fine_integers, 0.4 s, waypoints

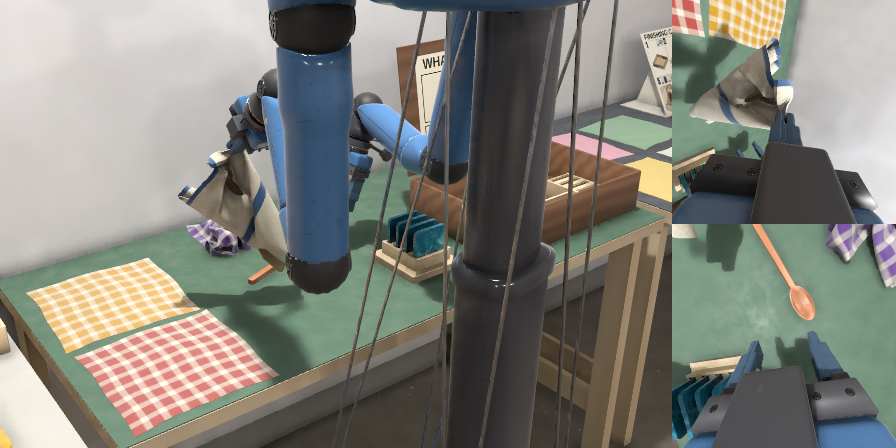R 474 -286 920, 8 36 -93, 97 -22 0, 66. L 444 44 1152, 73 -17 -66, 64 -15 75, 2. Base. Camera -681 1035 1678, 60 -68 -42, -75 -66 -1
47420,-28555,91951,-22466,-17875,-4320,6565,44410,4427,115227,18712,14892,6784,200,0,0,0

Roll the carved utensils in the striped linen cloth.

47425,-28560,91948,-22466,-17875,-4321,6565,42294,1861,115593,18567,14833,6843,310,-18,6,1
